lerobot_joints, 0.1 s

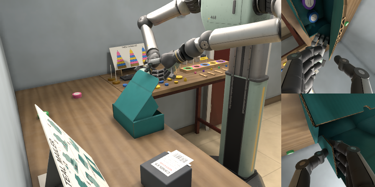R joints 51 62 -104 118 29 -35 -4, 562 -186 126, 84 30 -45, -14 93 35, 0, tips 0 -8 144, 23 7 146, 0 8 147, -23 9 147. L joints 77 40 -100 119 -17 -21 -59, 515 -78 238, 38 -76 -53, 74 -10 66, 29, tips 0 23 145, 23 -23 146, 0 -23 147, -23 -23 147. Torso joints 832. Base. Camera 1156 790 566, -51 -77 -37, -82 57 -5
{"right_j1.pos": 51.4, "right_j2.pos": 61.7, "right_j3.pos": -103.7, "right_j4.pos": 117.6, "right_j5.pos": 29.1, "right_j6.pos": -35.3, "right_j7.pos": -4.4, "right_grip.pos": 0, "right_thumb_x.pos": 0.0, "right_thumb_y.pos": -7.6, "right_thumb_z.pos": 144.5, "right_index_x.pos": 23.0, "right_index_y.pos": 7.1, "right_index_z.pos": 146.3, "right_middle_x.pos": 0.0, "right_middle_y.pos": 8.3, "right_middle_z.pos": 146.7, "right_ring_x.pos": -23.0, "right_ring_y.pos": 9.1, "right_ring_z.pos": 147.4, "left_j1.pos": 77.4, "left_j2.pos": 40.0, "left_j3.pos": -99.8, "left_j4.pos": 118.8, "left_j5.pos": -17.2, "left_j6.pos": -21.0, "left_j7.pos": -59.3, "left_grip.pos": 23, "left_thumb_x.pos": 0.0, "left_thumb_y.pos": 23.5, "left_thumb_z.pos": 144.6, "left_index_x.pos": 23.0, "left_index_y.pos": -22.6, "left_index_z.pos": 146.5, "left_middle_x.pos": 0.0, "left_middle_y.pos": -23.1, "left_middle_z.pos": 146.8, "left_ring_x.pos": -23.0, "left_ring_y.pos": -22.7, "left_ring_z.pos": 146.6, "t1.pos": 831.9, "forward.pos": 0.0, "left.pos": 0.0, "turn_left.pos": 0.0}

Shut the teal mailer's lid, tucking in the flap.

{"right_j1.pos": 51.4, "right_j2.pos": 61.7, "right_j3.pos": -103.7, "right_j4.pos": 117.5, "right_j5.pos": 28.8, "right_j6.pos": -35.1, "right_j7.pos": -4.0, "right_grip.pos": 0, "right_thumb_x.pos": 0.0, "right_thumb_y.pos": 2.5, "right_thumb_z.pos": 140.4, "right_index_x.pos": 23.0, "right_index_y.pos": -1.4, "right_index_z.pos": 142.5, "right_middle_x.pos": 0.0, "right_middle_y.pos": -1.5, "right_middle_z.pos": 142.5, "right_ring_x.pos": -23.0, "right_ring_y.pos": -4.4, "right_ring_z.pos": 141.6, "left_j1.pos": 76.3, "left_j2.pos": 39.3, "left_j3.pos": -100.0, "left_j4.pos": 116.4, "left_j5.pos": -16.1, "left_j6.pos": -19.9, "left_j7.pos": -60.7, "left_grip.pos": 16, "left_thumb_x.pos": 0.0, "left_thumb_y.pos": 20.1, "left_thumb_z.pos": 144.8, "left_index_x.pos": 23.0, "left_index_y.pos": -17.7, "left_index_z.pos": 146.5, "left_middle_x.pos": 0.0, "left_middle_y.pos": -18.4, "left_middle_z.pos": 146.8, "left_ring_x.pos": -23.0, "left_ring_y.pos": -17.7, "left_ring_z.pos": 146.6, "t1.pos": 831.6, "forward.pos": 0.0, "left.pos": -0.1, "turn_left.pos": 0.0}
